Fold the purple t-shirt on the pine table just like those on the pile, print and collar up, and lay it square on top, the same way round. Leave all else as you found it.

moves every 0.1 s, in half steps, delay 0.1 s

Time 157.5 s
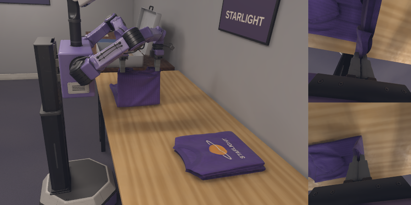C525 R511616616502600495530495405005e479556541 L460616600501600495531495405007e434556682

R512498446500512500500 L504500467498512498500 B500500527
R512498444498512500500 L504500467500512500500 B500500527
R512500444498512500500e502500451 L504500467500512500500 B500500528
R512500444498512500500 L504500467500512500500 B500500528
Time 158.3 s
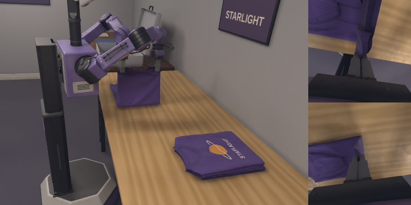C525 R511616616502600495530495405005e486555539 L459616600501600495531495405007e426556679

R510498446498512500500 L504498467500512500500 B500500527
R510498446498512500500 L504500469498512500500 B500500526
R510500446500512500500 L504500469498512498500 B500500525
R512500446500512500500 L504500469500512500500 B500500524
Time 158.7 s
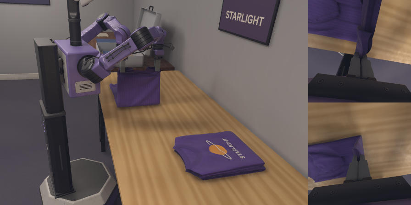C525 R511616616502600495530494405005e489554538 L460616600501600495531495405007e422556677

R512500446500512500500 L504500467500512500500 B500500524
R510498448498512500500 L504500469500512500500 B500500524
R510500450498510500500e497508456 L503500471500512500500 B500500523
R509500453498510500500e499510456 L503500473500510500500 B500500522
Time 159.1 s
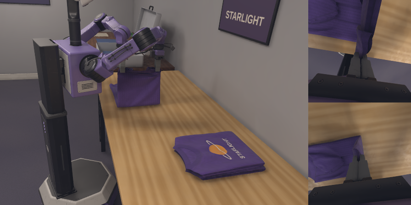C525 R511616615501600495529495405005e492554536 L460616599501600495530495405007e418556675

R509500453500510500500 L503500473500510500500 B500500521
R509500453500510500500 L505500471500510500500 B500500521
R509500457500510500500 L503500473500510500500 B500500520
R507500459498510500500 L503498475498510498500 B500500519
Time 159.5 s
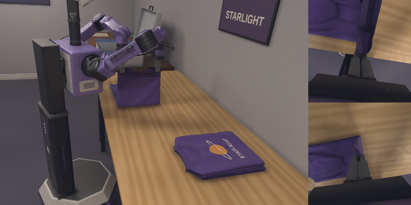C525 R512616614501600495529495404005e494556535 L460616599501600495529495404007e415556673

R508500461498510498500 L501498476498510498500 B500500517
R508498461500510498500 L503500477500510500500 B500500516
R508498461500508500500 L503500477500508500500 B500500516
R508498463500508500500 L503500477500506500500 B500500515
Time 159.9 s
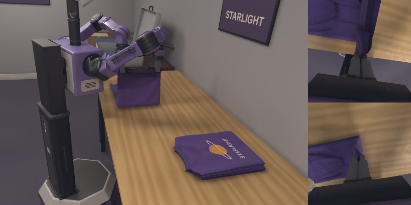C525 R512616613502600495528495404005e496557534 L460616598501600495528495404007e413556671

R506500467498506500500 L502500480500506500500 B500500514
R505500471498506500500 L502500482500506500500 B500500512
R505500473498506500500 L500500486500506500500 B500500512
R505500473500506500500 L500500484500506500500 B500500510
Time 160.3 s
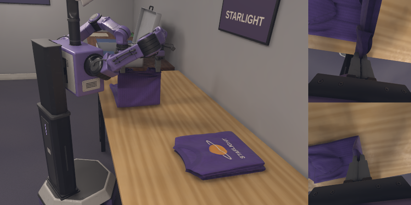C525 R512616612501600495528494404005e498559532 L460616597501600495528495404007e411556669

R505500475500506500500 L500500486500506500500 B500500509
R503498477500506500500 L502498486500506500500 B500500507
R504500479 L501498488 B500500507
R502500484500504498500 L501500490500504500500 B500500506
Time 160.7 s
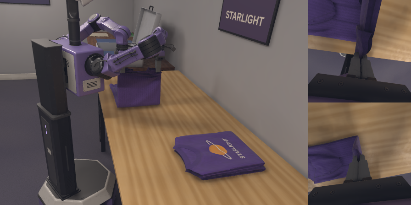C525 R512616611501600495526495404005e499561531 L460616597501600495527495404007e410557667

R502500486 L501500492 B500500504
R501500488500504500500 L501500494498504500500 B500500502
R501500490 L501500494
R501500492 L500500496
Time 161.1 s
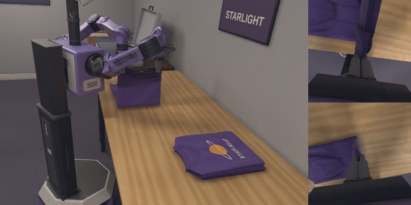C525 R512616610501600495525495403005e499562530 L460616596501600495526495403007e410557666

L500500496
R500498496
R500498498 L500498498500502500500
hold
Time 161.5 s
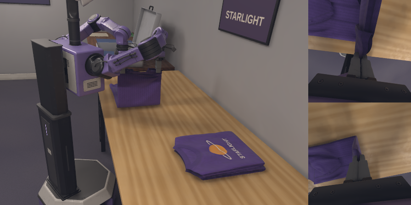C525 R513616609501600495525495403005e499563529 L460616595501600494525495403007e410557666

hold
R500500500
hold
L498500500
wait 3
R493494523 L492494521500498498500
R487488544498498498500 L487490540
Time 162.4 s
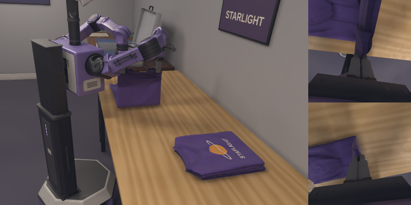C525 R513616609501600495525495403005e499563528 L460616595500600495524495403007e410557666

R481486563498496498500 L482486556498496498500
R478486567498496498500 L479488561
R479490565498496498500 L481492561498496500500
R481494561 L482494556498498500500
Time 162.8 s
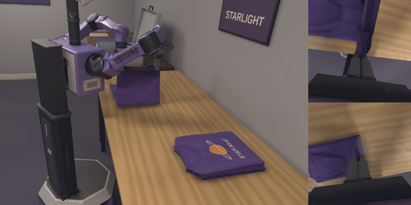C525 R510615616502600494526493404005e498557538 L458614602502600494526494404007e406556673

R483496558498498500500 L484496554498498500500
R483498560498500500500 L482498556496498498500
R483500560496500498500 L482502556
R483504558 L482504556496500498500
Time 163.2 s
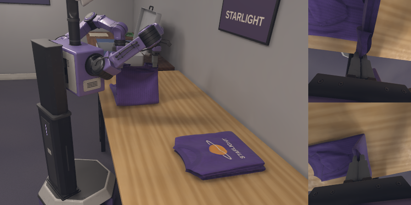C525 R507613628502600492528492404005e497552549 L455613613502600492527492404007e400557682

R482510556 L482508554
R484512554498500498500e497502559 L484512554496500500500
R484518554496500498500 L484518554496500500500
R484522552 L484522554
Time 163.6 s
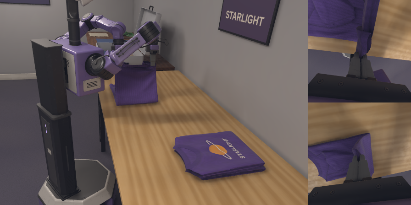C525 R504614637503599490527490404005e496551561 L452614622503599490527490404007e393559690

R484526554496500498500 L484526554496500498497
R485526548496500498500 L484526550496500498500
R490518533 L488518534
L494510517
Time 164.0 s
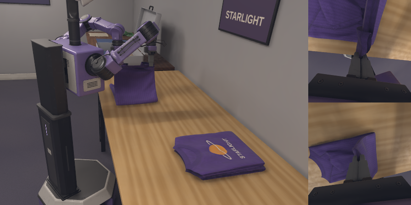C525 R501619648503599487527486405005e495552572 L449619632504599487527486405007e387562698

hold
hold
hold
hold
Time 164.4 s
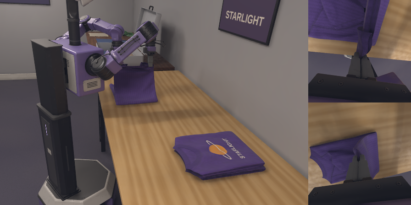C525 R500620650504599486527486405005e494552574 L448620635504599487527486405007e385563699

hold
hold
hold
hold
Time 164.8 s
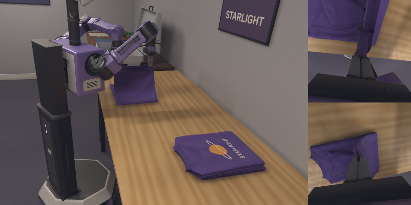C525 R500620650504599486527486405005e494552574 L448620635504599487527486405007e385563699

R502500498
R502500498 L500498500 B500500503
R502500496 L502498498 B500500505
R501500494 L502498496500502500500 B501500509
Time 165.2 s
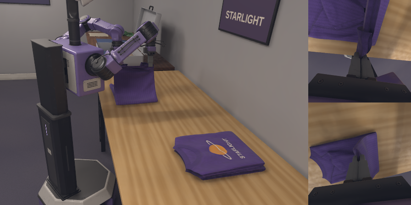C525 R501620650504599487527486405005e494552574 L448620635504599487527486405007e385563699

R503500490500502500500 L501500494 B501500511
R505500487 L503500492500504500500 B501500514
R508500483500504500500 L505500489500504500500 B501500515
R509498477500506498500 L506500485500506500500 B501500517
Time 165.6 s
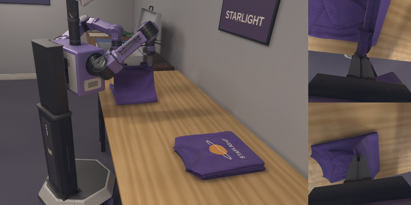C525 R499620652504599487529486405005e495552576 L448620636504599487529486405007e383563699

R511500473500506500500 L506500483500506500500 B502500519
R512500468498506500500 L508500483498506500500 B502500521
R514500466498508500500 L510500481498506500500 B502500523
R518500464498508498500 L512500481500508500500 B501500524
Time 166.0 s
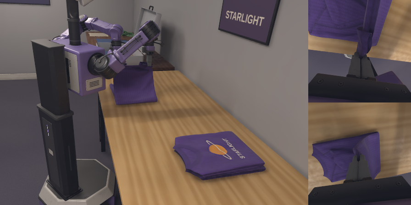C525 R498620653504599487531487406005e497552578 L447620637504599487530486406007e380563698

R517500460500510500500 L511500477500510498500 B502500524
R519498457500510500500 L513500474500510498500 B502500525
R521498455500510500500 L515500474500510500500 B502500525
R523500455498510500500 L517500474500510500500 B502500526
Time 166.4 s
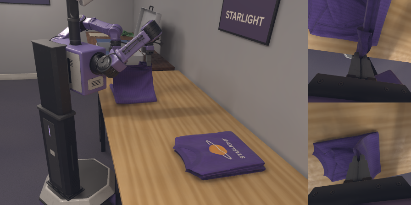C525 R498620655504599487532486406005e500551579 L446620637505599487532486406007e377563696

R521500453498510500500e515506454 L515498474500510500500 B502500525
R521500453498510500500 L515498472500510500500 B502500525
R521500453500510498500 L515500472500512500500 B501500525
R523500453500512498500 L515500472500512500500 B502500524
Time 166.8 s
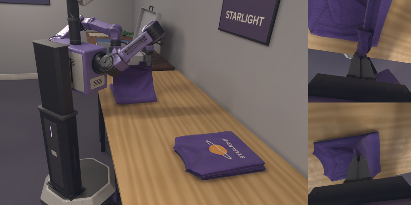C525 R497620655504599487532486406005e503552580 L446620638504599487532486406007e375562693

R523498455500510500500 L515500474500510500500 B502500522
R521498457498510500500 L515500476498510500500 B502500520
R521500459498510500500 L516500478498510500500 B501500519
R519500459498510500500 L514500478500510500500 B501500517
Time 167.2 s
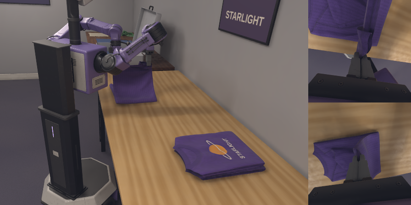C525 R498620655504599487532486406005e506553580 L446620638504599487532487406007e373562690

R516500464500508500500 L512500479500508498500 B501500515
R514500466500508500500 L512500481500508498500 B501500513
R515500470 L510500483500506500500 B501500510
R513498476500506498500 L509498487500506500500 B501500508
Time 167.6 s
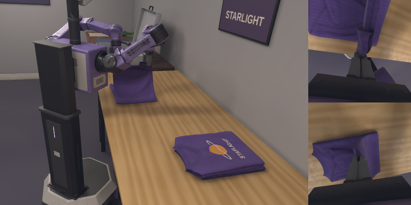C525 R498620654504599487531486406005e509555579 L447620637505599487531486406007e373563688

R512500481 L507498489 B500500505
R508500485500504500500 L505500491500504500500
R506500485498504500500 L503500492
R505498487 L503500492500504500500
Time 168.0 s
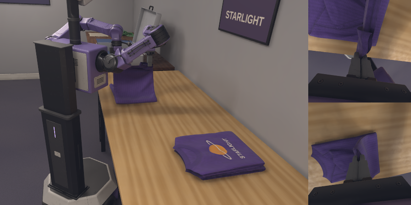C525 R499620652504599487530486405005e510556576 L448620636504599487529486405007e373562686

R505500491
hold
hold
L500500500
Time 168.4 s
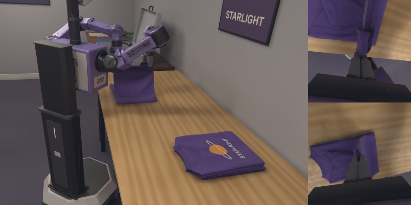C525 R500620650504599486528486405005e510556575 L448620635504599487528486405007e374562686

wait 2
R494518521496500498500 L494518521496500498500
R489538540492500497500 L489538540490500497500
R482554556487500495500 L483552558488500497500
R483556562487500495500 L481556563486500498500
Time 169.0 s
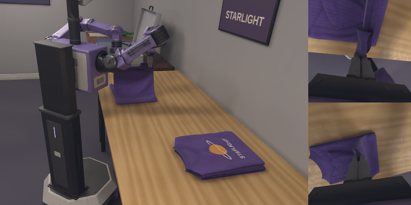C525 R500623652504599484528484405005e509555580 L448623637505599485527484405007e372565688

R483552558490500497500 L483552558488500497500
R486550550490500497500 L486552550487500495500
R485548548492500497500 L485548548489500495500
R485548548489502495500 L485548548489500495500
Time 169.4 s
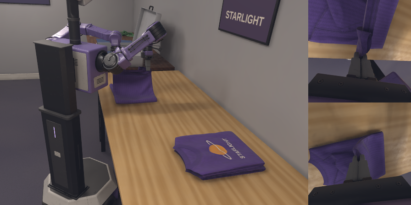C525 R497632663506597476528475407005e506554596 L445632648506597477527476407007e365573696

R487546548489500495500 L485546548490500497500
R487546546489500495500 L487546544488500497500
R489544542490500497500 L489544542488500497500
R488544538490500497500 L489544540490500497500
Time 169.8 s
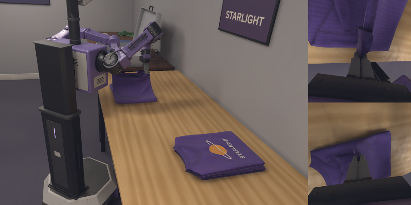C525 R495640670509595470527469409005e501557611 L442640655508595471526470408007e359580700

R488542536490500497500e479536559 L488542538490500497500
R488540536492500497500 L488542536490500497500
R490540535492500497500 L488540536490500497500
R490538535492500497500 L490538533490500497500
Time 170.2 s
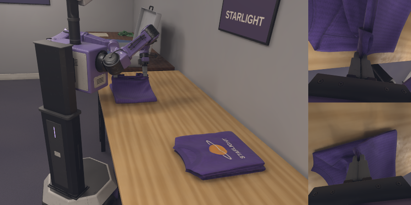C525 R492649678510593463526462411005e497563622 L440649663510593464526462411007e354586703

R492538533489500495500 L490536533490500497500
R490536531489500495500 L492536531490500497500
R491536529490500497500 L491536529492500497500
R491534527492500497500 L491536527492500497500
